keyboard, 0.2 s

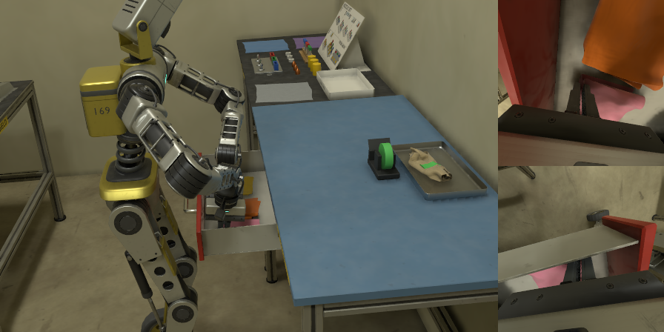R -130 918 1403, -15 99 3, -99 -15 -7, 5. L -136 919 1505, -13 98 -17, 99 15 7, 5. Base. Camera 1713, -3 44 90, 100 6 0

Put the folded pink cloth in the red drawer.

R> z12 L> z12
